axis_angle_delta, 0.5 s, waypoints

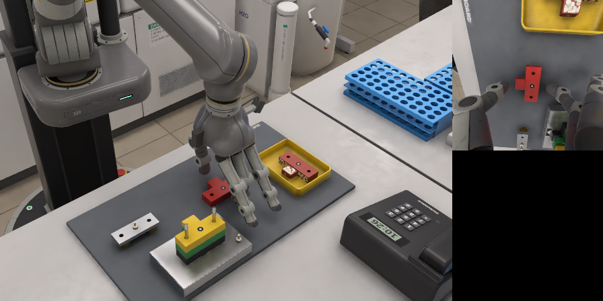R 580 113 42, -3 0 -100, 99 14 -3, 75, tips 0 -50 176, 30 121 161, 0 49 178, -30 123 158. Base. Camera 1232 -297 769, -64 41 -65, 53 85 2

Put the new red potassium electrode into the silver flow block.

position: 0.1 0.0 6.6; rotation: 0.10 -0.32 -0.94 28.1; gripper: 9.9; thumb: 0.0 -1.2 0.0; index: 0.0 0.4 -0.4; middle: 0.0 1.2 0.0; ring: 0.0 0.1 -0.1
base: 0.0 0.0 0.0
